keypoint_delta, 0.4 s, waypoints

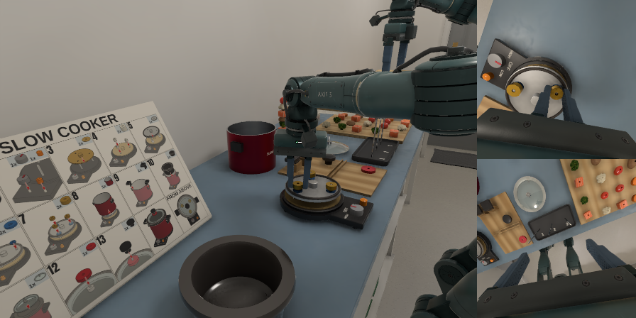R 475 113 967, 0 100 0, 70 0 71, 110. L 125 324 623, -2 100 -1, -97 -1 23, 23. Base. Camera 399, -2 38 92, 100 4 0

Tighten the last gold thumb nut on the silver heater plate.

R500501500 L500499500519501520482500482 B499500500
